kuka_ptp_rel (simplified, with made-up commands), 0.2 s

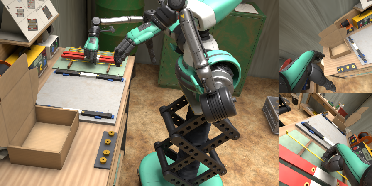R joints 84 73 -80 80 127 -73 -77, 509 -363 900, 2 7 -100, 25 97 8, 1, tips 15 39 125, 24 55 125, 6 54 126, -10 41 61, -21 40 56. L joints 116 67 -48 104 88 -114 34, 413 323 1268, 0 0 -100, -100 0 0, 96, tips 15 12 123, 21 -106 124, 4 -106 125, -13 -107 122, -28 -104 102. Torso joints 220. Base. Camera 589 1151 1701, -20 -81 -55, -98 18 9

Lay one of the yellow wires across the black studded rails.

R: PTP_REL {A1 2.43, A2 -1.38, A3 -0.79, A4 2.12, A5 -7.12, A6 -1.20, A7 6.38}
R: GRIP(0.0)
L: PTP_REL {A1 0.01, A2 -0.08, A3 -0.03, A4 -0.02, A5 -0.04, A6 -0.01, A7 0.03}
